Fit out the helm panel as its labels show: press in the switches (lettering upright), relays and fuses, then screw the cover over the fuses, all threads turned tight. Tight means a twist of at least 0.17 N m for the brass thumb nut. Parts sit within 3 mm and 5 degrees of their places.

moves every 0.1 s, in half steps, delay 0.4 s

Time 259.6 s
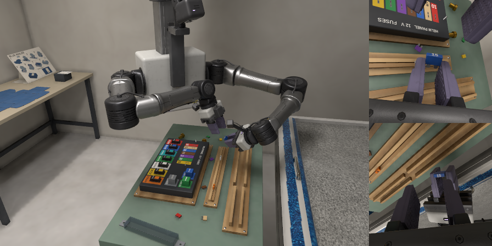C525 R535621497536593490566482573035e449580457 L544635498440550562550463578018e620594534

hold
hold
L499500502500500500500
hold
hold
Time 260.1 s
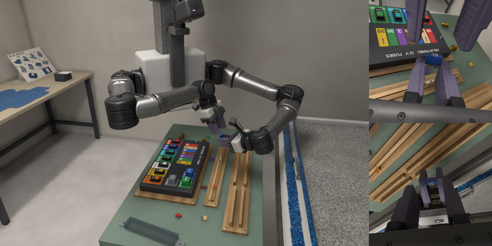C525 R535621497536593490566481573035e449580457 L539632496434533568566481573018e616602530

hold
R504510501
R507520500
R508522498
R508520498
R507516497
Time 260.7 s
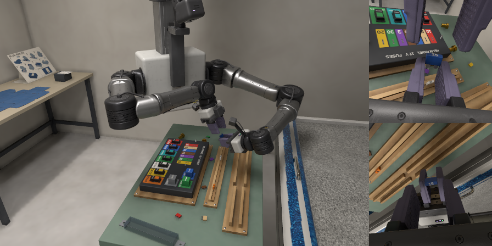C525 R535621497536593490566481573035e449580457 L539632496434533568566481573018e616603530

R504510498
R503506499
hold
hold
R499498502500500500465
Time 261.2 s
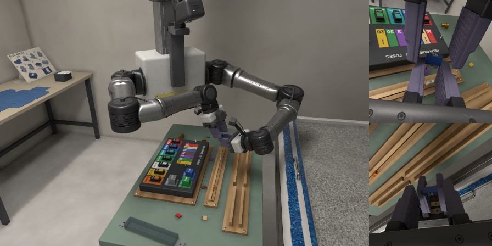C525 R537627496536593490566482573035e451584458 L539632496434533568566481573018e616603530

hold
R500500500
hold
hold
hold
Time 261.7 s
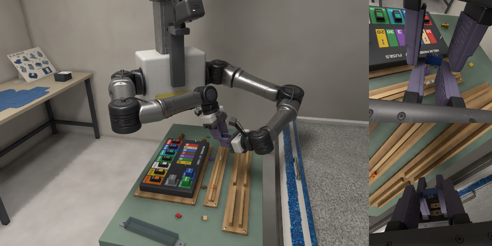C525 R537627497536593490566481573035e451584458 L539632496434533568566481573018e616603530

hold
hold
hold
hold
L500500500500500500515
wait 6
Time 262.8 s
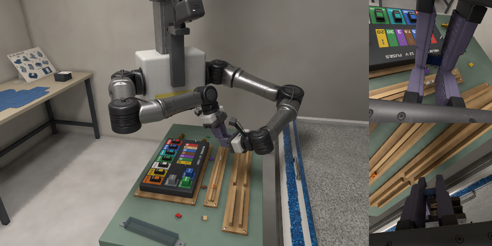C525 R537627496536593490566482573018e451584458 L539632496434533568566481573018e616603530

hold
R497492501 L506498494
R492480502 L515494486
R481472507503508502500 L519490469496500495500
R469472518513524506500 L522490450491498484500
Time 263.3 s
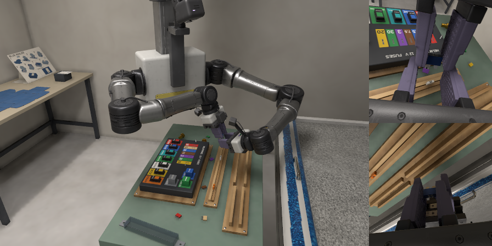C525 R537627496536593490566481573018e451584458 L539632496434533568566481573033e616603530

R453490534518542512500 L509496426484494470500
R440516549522556517500 L482508401476492457500
R432542561523564520500 L457518389472490449500e423448421
R430562564521568522500 L444524387470486451500e415450426
R434578562518568520500 L438530393469486453500
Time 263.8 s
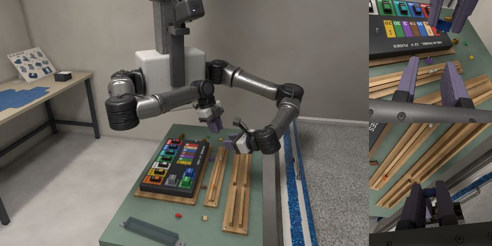C525 R532622499532594492576479562018e449581457 L543631487436541565563479575033e614600528

R440592561516568523500 L435534396469484453500
R453590548513560521500 L432536396469484457500
R472578527507544514500 L433544399466484458500
R487554513502526508500 L432550404464482456500
R496534507e505514503 L433558406461480457500e370500467
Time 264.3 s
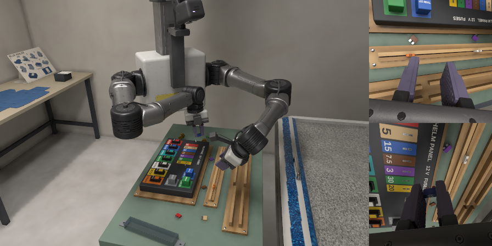C525 R514637516510599497599490503018e452589458 L530636458458580544544476587033e594588509

R499518502500502500500e499506502 L447562425464482464500e389510478
R501508498 L468560454472486474500
L487550477482492483500
L497534491
L499520497
